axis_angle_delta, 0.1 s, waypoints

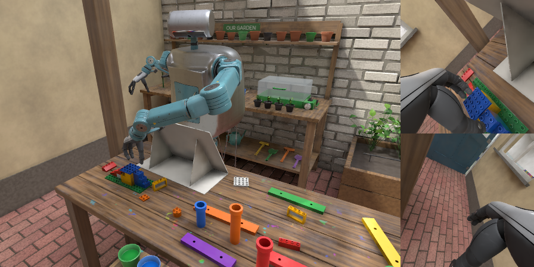R 96 -580 217, 0 0 -100, 97 -26 0, 96, tips 15 -12 123, 21 106 124, 4 106 125. L 506 110 126, 0 1 -100, -18 98 1, 58, tips 15 -9 125, 24 -80 126, 6 -84 125. Base. Camera 921 1029 654, -59 -70 -40, -76 65 -2

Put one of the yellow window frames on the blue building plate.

right position: 0.1 -0.1 0.0; rotation: 0.26 -0.02 0.97 0.5; thumb: 0.0 0.0 0.0
left position: -2.2 4.1 0.0; rotation: -0.15 0.29 -0.95 1.5; gripper: 3.2; thumb: 0.0 -1.5 0.0; index: 0.0 1.2 0.0; middle: 0.0 1.2 0.0
base: 0.0 0.0 0.0
